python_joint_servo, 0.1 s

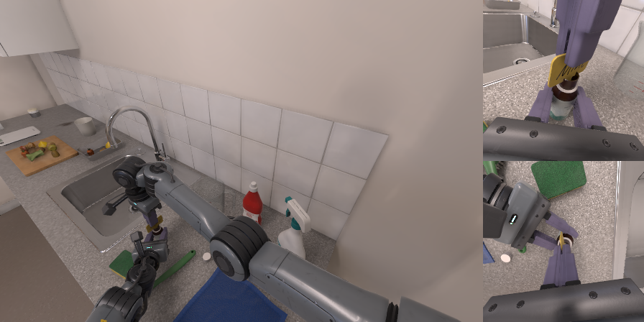R joints 72 -4 4 27 -30 -101 113, 721 -176 132, 0 0 -100, 99 15 0, 1. L joints 79 -7 -125 47 7 -17 -69, 724 -181 54, 74 -58 -35, -62 -78 0, 34. Torso joints 455. Base. Camera 219 -64 693, 54 -59 -60, -74 -67 0
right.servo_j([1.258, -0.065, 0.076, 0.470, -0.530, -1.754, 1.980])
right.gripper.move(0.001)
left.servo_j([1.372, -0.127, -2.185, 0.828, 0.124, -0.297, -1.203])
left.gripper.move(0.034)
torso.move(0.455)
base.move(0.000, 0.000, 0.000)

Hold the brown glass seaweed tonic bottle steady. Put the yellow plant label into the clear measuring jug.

right.servo_j([1.278, -0.068, 0.083, 0.470, -0.531, -1.775, 1.975])
right.gripper.move(0.000)
left.servo_j([1.354, -0.137, -2.191, 0.800, 0.100, -0.269, -1.198])
left.gripper.move(0.000)
